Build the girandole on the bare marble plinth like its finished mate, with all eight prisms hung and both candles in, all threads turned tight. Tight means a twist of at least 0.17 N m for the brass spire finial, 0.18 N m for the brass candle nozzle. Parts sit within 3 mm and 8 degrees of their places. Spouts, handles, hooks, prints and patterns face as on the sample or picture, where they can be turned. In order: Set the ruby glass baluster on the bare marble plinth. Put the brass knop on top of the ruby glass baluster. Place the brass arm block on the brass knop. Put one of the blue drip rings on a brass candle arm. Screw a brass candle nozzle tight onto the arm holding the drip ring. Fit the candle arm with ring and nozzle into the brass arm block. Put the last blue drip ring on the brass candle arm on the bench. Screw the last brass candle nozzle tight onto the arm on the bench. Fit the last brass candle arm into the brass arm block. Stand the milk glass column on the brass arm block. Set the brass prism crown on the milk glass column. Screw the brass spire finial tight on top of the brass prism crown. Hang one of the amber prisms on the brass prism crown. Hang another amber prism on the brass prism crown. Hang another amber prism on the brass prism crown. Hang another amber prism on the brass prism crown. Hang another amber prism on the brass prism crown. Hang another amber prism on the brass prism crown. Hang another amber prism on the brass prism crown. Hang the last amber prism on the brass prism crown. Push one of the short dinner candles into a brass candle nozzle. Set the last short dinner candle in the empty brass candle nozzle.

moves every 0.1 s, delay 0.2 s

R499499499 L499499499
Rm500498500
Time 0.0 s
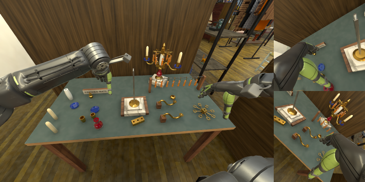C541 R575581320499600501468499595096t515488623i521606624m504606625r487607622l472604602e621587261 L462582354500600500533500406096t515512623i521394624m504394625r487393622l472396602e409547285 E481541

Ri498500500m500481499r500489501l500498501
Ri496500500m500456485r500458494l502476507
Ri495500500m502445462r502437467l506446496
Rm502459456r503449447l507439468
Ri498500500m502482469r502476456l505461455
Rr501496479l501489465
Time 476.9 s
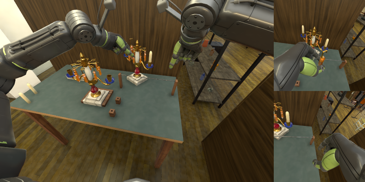C542 R537550347481596518567499575019t515523624i515571626m506543574r490540566l478539559e594523281 L491542364571570504505501400003t515465625i516440625m507455562r490457556l478458551e396540303 E512542

L495468486500513500500
L498479490500509500500
L500490495
L500497498
hold
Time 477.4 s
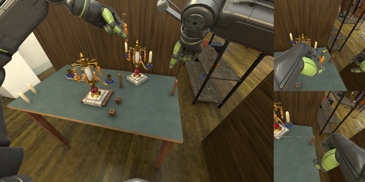C542 R537551347481596518567499575019t515523624i515571626m506543574r490540566l478539559e594523281 L487525357570570487480502402003t515465625i516440625m507455562r490457556l478458551e397536303 E512542

hold
L501499499
hold
B505503504
B513509513
B523516523
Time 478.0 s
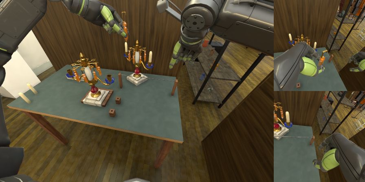C542 R537550347481596518567499575019t515523624i515571626m506543574r490540566l478539559e594523282 L487525357570570487480502402003t515465625i516440625m507455562r490457556l478458551e396536304 E512542

R497501504499500500500 Lt503488496 B532522531
B541528538
R498501503 B547533544
B550536549
B552537551
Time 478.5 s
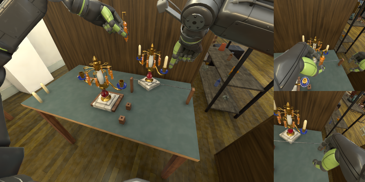C542 R537551347480596518567500575019t515523624i515571626m506543574r490540566l478539559e596523276 L487525357570570487480501402003t517465624i516440625m507455562r490457556l478458551e399536302 E512542

B552538552
B550537550
B547534546
B542529540
Lt500488496i501513496 B535524534
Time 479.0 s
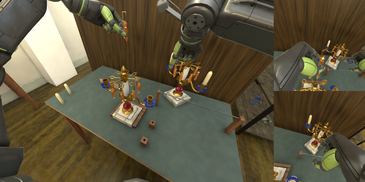C542 R537551347481597517567500575019t515523624i515571626m506543574r490540566l478539559e594523280 L487525357570570487480501402003t517465624i516440625m507455562r490457556l478458551e397536302 E512542

B527519526
B517512517
B507505507
hold
hold
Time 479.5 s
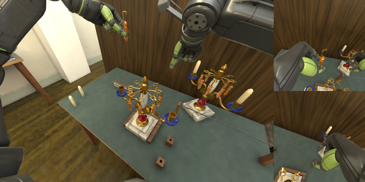C542 R537551346481597517567500575019t515523624i515571626m506543574r490540566l478539559e595523279 L488525356571570487480501402003t516465624i516440626m507455562r490457556l478458551e398536301 E512542

hold
hold
hold
hold
hold
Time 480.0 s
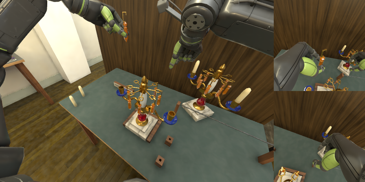C542 R537551347480596518567500575019t515523624i515571626m506543574r490540566l478539559e594523281 L487525357570570487480501402003t516465624i516440626m507455562r490457556l478458551e397536303 E512542

hold
hold
L501503499500502500500
L501507500500504500500
L501508500500505500500
